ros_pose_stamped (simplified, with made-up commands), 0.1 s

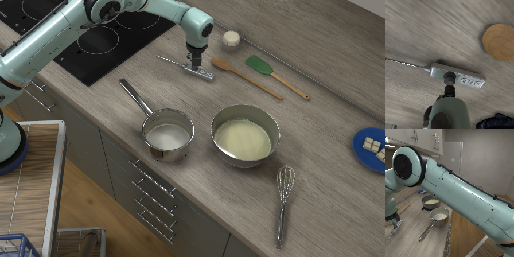R 600 -651 931, 0 0 -100, 0 -100 0, 0. Camera -395 -509 1973, 58 -9 -81, -8 -100 5
pose: {position: {x: 0.6005, y: -0.6506, z: 0.9311}, orientation: {x: 1.000, y: 0.000, z: 0.001, w: 0.002}}
gripper: {position: 0.0000}

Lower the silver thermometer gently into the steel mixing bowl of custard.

pose: {position: {x: 0.5994, y: -0.6516, z: 0.9504}, orientation: {x: 1.000, y: 0.000, z: 0.001, w: 0.001}}
